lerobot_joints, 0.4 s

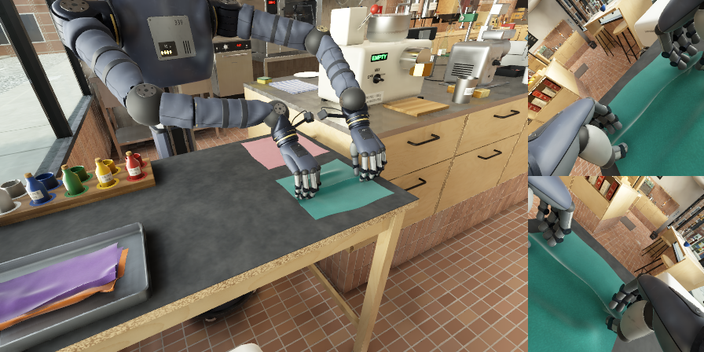R joints 58 -5 -87 62 19 -72 83, 589 109 19, 5 -1 -100, 100 -6 5, 12, tips 15 33 124, 21 58 125, 4 61 125, -12 56 122, -28 58 109. L joints 68 49 -98 75 75 -23 9, 633 286 19, 5 -1 -100, -90 43 -5, 23, tips 15 -27 124, 21 -65 125, 4 -65 125, -13 -66 122, -28 -68 109. Torso joints 789. Base. Camera 1002 -326 422, -70 50 -51, 61 79 -6
{"right_j1.pos": 58.5, "right_j2.pos": -5.1, "right_j3.pos": -87.1, "right_j4.pos": 62.3, "right_j5.pos": 19.0, "right_j6.pos": -72.1, "right_j7.pos": 82.7, "right_grip.pos": 12, "right_thumb_x.pos": 15.4, "right_thumb_y.pos": 32.8, "right_thumb_z.pos": 123.7, "right_index_x.pos": 20.9, "right_index_y.pos": 58.4, "right_index_z.pos": 124.9, "right_middle_x.pos": 4.0, "right_middle_y.pos": 61.0, "right_middle_z.pos": 125.3, "right_ring_x.pos": -12.4, "right_ring_y.pos": 56.3, "right_ring_z.pos": 121.8, "right_little_x.pos": -27.9, "right_little_y.pos": 57.8, "right_little_z.pos": 109.5, "left_j1.pos": 68.5, "left_j2.pos": 49.0, "left_j3.pos": -98.2, "left_j4.pos": 74.9, "left_j5.pos": 74.7, "left_j6.pos": -23.1, "left_j7.pos": 8.8, "left_grip.pos": 24, "left_thumb_x.pos": 15.2, "left_thumb_y.pos": -27.0, "left_thumb_z.pos": 124.3, "left_index_x.pos": 20.9, "left_index_y.pos": -64.9, "left_index_z.pos": 125.0, "left_middle_x.pos": 3.8, "left_middle_y.pos": -65.4, "left_middle_z.pos": 125.0, "left_ring_x.pos": -12.6, "left_ring_y.pos": -65.5, "left_ring_z.pos": 121.6, "left_little_x.pos": -27.9, "left_little_y.pos": -67.6, "left_little_z.pos": 109.4, "t1.pos": 788.8, "forward.pos": 0.0, "left.pos": 0.0, "turn_left.pos": 0.0}

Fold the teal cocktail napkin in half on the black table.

{"right_j1.pos": 59.6, "right_j2.pos": -4.5, "right_j3.pos": -87.3, "right_j4.pos": 65.1, "right_j5.pos": 18.1, "right_j6.pos": -74.3, "right_j7.pos": 83.5, "right_grip.pos": 34, "right_thumb_x.pos": 15.3, "right_thumb_y.pos": 22.8, "right_thumb_z.pos": 124.4, "right_index_x.pos": 21.0, "right_index_y.pos": 70.7, "right_index_z.pos": 125.2, "right_middle_x.pos": 4.0, "right_middle_y.pos": 71.6, "right_middle_z.pos": 125.2, "right_ring_x.pos": -12.4, "right_ring_y.pos": 71.7, "right_ring_z.pos": 121.9, "right_little_x.pos": -28.0, "right_little_y.pos": 73.7, "right_little_z.pos": 109.5, "left_j1.pos": 68.9, "left_j2.pos": 51.7, "left_j3.pos": -97.2, "left_j4.pos": 79.3, "left_j5.pos": 69.6, "left_j6.pos": -23.1, "left_j7.pos": 13.4, "left_grip.pos": 35, "left_thumb_x.pos": 15.1, "left_thumb_y.pos": -22.6, "left_thumb_z.pos": 124.3, "left_index_x.pos": 20.9, "left_index_y.pos": -71.3, "left_index_z.pos": 125.0, "left_middle_x.pos": 3.8, "left_middle_y.pos": -71.6, "left_middle_z.pos": 125.0, "left_ring_x.pos": -12.6, "left_ring_y.pos": -71.8, "left_ring_z.pos": 121.7, "left_little_x.pos": -27.9, "left_little_y.pos": -73.5, "left_little_z.pos": 109.4, "t1.pos": 789.0, "forward.pos": -0.1, "left.pos": 0.0, "turn_left.pos": 0.0}
